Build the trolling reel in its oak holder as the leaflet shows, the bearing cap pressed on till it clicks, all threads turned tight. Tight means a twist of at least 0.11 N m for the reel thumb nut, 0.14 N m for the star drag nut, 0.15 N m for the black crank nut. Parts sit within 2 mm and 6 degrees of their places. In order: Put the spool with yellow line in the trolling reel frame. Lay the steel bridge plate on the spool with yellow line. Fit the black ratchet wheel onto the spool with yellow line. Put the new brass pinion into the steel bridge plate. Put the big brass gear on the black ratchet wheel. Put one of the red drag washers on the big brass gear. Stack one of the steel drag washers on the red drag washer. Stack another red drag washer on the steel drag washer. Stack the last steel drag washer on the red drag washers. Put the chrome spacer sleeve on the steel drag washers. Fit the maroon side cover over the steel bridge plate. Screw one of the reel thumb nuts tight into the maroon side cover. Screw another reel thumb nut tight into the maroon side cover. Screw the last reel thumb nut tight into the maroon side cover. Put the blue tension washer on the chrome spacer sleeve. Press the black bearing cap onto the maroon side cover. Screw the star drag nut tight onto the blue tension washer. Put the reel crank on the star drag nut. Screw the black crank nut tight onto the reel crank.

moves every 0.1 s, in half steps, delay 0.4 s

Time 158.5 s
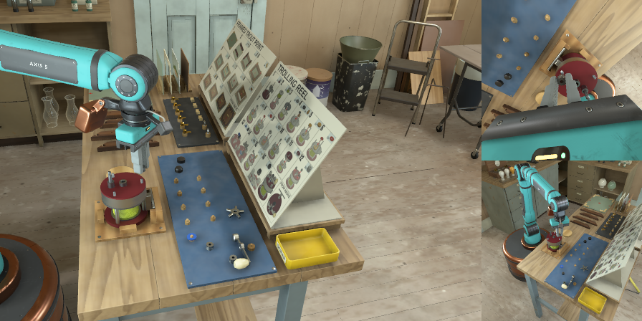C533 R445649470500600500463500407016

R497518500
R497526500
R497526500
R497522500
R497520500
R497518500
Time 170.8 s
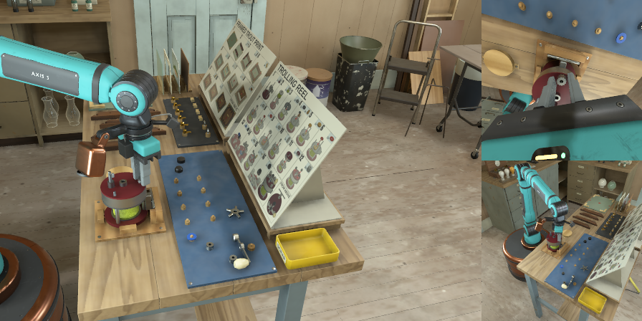C533 R445658470500600500577500436024

R496498501501356499500
R497496500500356500500
R497496500500358500500
R497496500500358500500
R497498500501358499500
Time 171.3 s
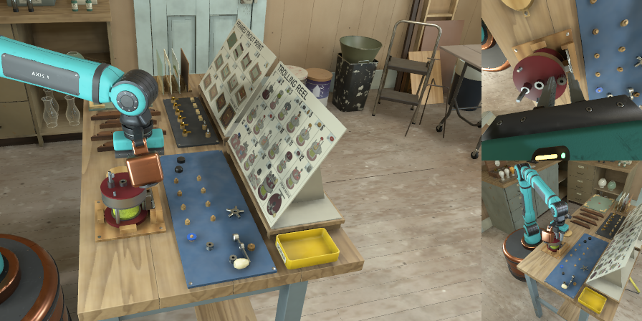C533 R445658470500600500594500534024

R497498500501356499500
R497498500501358499500
R497496500500358500500
R497496500500358500500
R497498500500356500500
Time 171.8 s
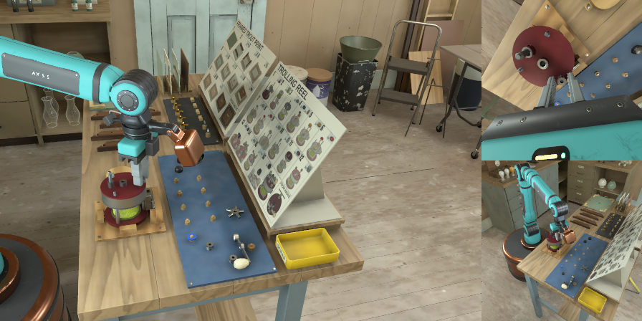C533 R445658470499600500517500598024

R497498500500356500500
R497498500501356501500
R497498500501358501500
R499498501501366501500
R499498501500404500500
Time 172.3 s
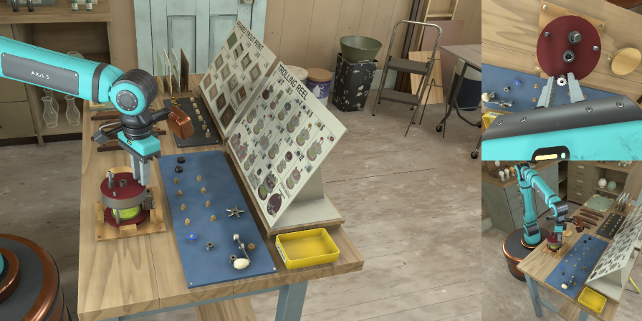C533 R445658470500600499423500564024

R499496501500448500500
R497496500
hold
hold
R497498500500502500476
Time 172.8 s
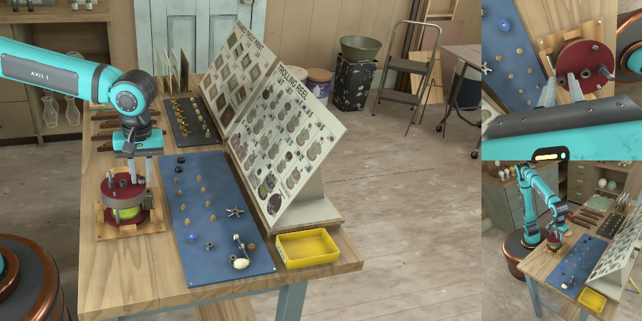C533 R445658470500600500404500472024

hold
hold
hold
R497498500500508500500
R497498500500546500500
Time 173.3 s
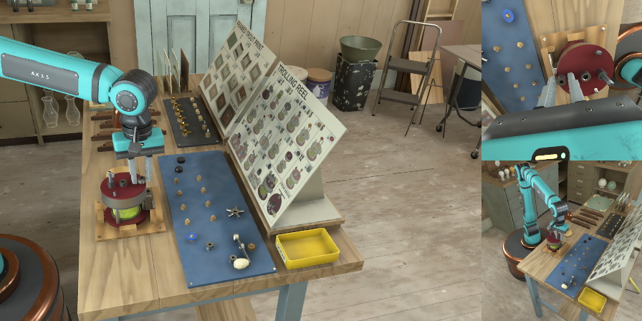C533 R445658470500600500406500465017

R497498500500592500500
R496498501500626500500
R496498501500640500500
R496498501500642500500
R496498501500642500500
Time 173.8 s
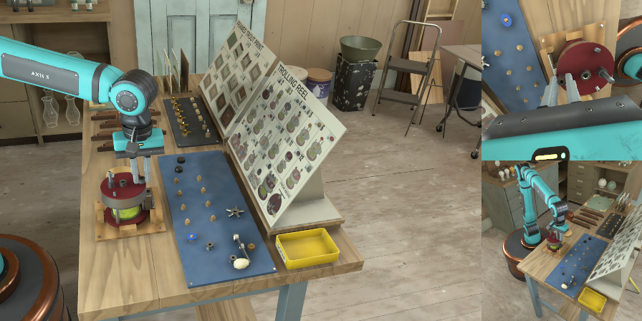C533 R445658470500600500403500477016

R496498501500642500500
R496498501500642500500
R497498500500644500500
R499498501500644500500
R499498501500644500500
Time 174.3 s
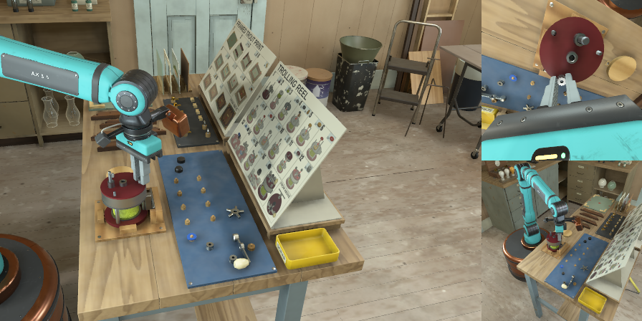C533 R445658470500600500429500571016

R499498501500642500500
R499498501500642500500
R499498501500642500500
R497498500500644500500
R497498500500644500500
